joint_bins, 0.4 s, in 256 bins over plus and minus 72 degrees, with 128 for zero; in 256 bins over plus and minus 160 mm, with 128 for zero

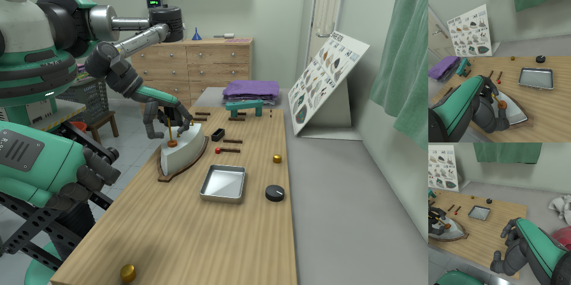R joints 114 100 -106 123 -75 54 -149, 419 -289 156, -17 57 -80, 98 1 -19, 19, tips 17 23 106, 17 71 107, 7 44 74, -10 40 66, -21 39 60. L joints 98 15 -99 114 50 -102 145, 446 -44 95, 19 -22 -96, -76 -65 0, 20, tips 17 -23 106, 17 -71 108, 6 -44 69, -10 -41 60, -22 -40 54. Torso joints 219. Base. Camera 669 -533 364, -21 85 -48, 98 21 -4

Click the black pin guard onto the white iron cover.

128 128 128 128 128 128 128 52 128 128 128 128 128 128 128 128 128 128 128 128 128 128 128 137 129 136 130 139 123 124 52 128 128 128 128 128 128 128 129 130 128 128 129 128 129 131 127 128 128 128
